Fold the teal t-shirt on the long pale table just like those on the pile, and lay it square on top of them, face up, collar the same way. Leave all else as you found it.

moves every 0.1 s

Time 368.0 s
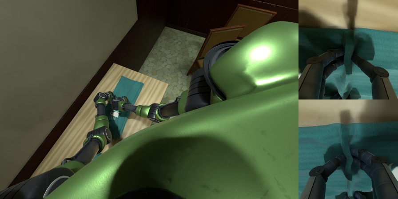C568 R443737329500600500466500406008t500487647i512511647m488514647e512647287 L409737341500600500533500594011t500514646i512485648m488487647e433645252

Ri500493499m500493499 L501502498i500507499m500507499
Li500507499m500507499
Ri500493499m500494499 Li500507499m500507499
R501502500t500502499i500493499m500494499 Li500507499m500507499
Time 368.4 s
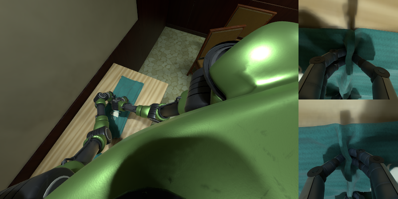C568 R443737329500600500466500406006t500486646i512508648m488511647e513647287 L409737341500600500533500594008t500515646i512489647m488490647e433645252

Ri500493499m500494499 Lt500498499i500507499m500502499
Rt500502499i500498499m500494499 Li500507499
R502501500m500493499 Li500507499
Ri500496498m500498499 Lt500496498i500503498m500503499
Rt500506498i500493498m500496498 Lt500493497i500505497m500506498
R501502500t500510496i500490496m500493496 Lt500490496i500507496m500508497
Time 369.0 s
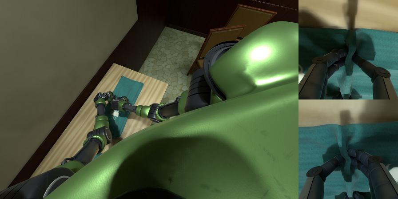C568 R443737329500600500466500406006t500485646i512506647m488509647e513647286 L409737341500600500533500594006t500515645i512492647m488492647e433645252

L501502499
Rt500510496
hold
L501502499
hold
hold
L501503499
hold
R501502500
hold
L501502499
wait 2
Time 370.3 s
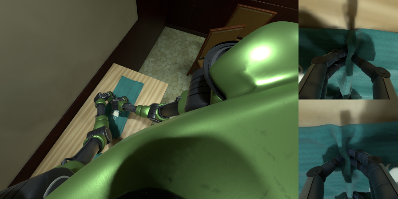C568 R443737329500600500466500406004t500485646i512505647m488507646e512647287 L409737341500600500533500594004t500514645i512492646m488493646e433644252

R501497499 L501497498
R501491499 L501492498500500501500
R501485499 L501485499
R501480499 L501480499
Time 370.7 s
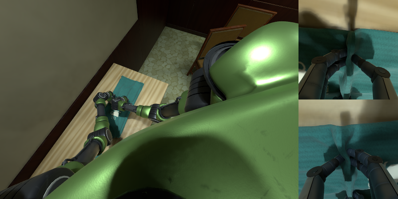C568 R444734328500600500466500406003t500486645i512505647m488507646e514647285 L409734340500600500533500594004t500514645i512493646m488493646e435645250

R502478499 L501477499
R501477499 L501476499
R501479500 L501479499
R501483500 L501483500
